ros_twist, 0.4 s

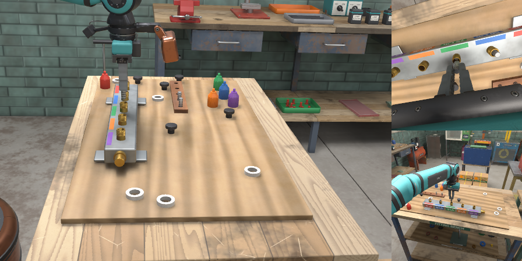R 665 -112 131, 0 0 -100, -7 100 0, 11. Camera 788 -1309 525, 5 92 -40, 100 -4 5

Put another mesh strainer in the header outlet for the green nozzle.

twist: {linear: {x: -0.001, y: 0.000, z: -0.022}, angular: {x: 0.00, y: 0.00, z: 0.00}}
gripper: {position: 0.009}
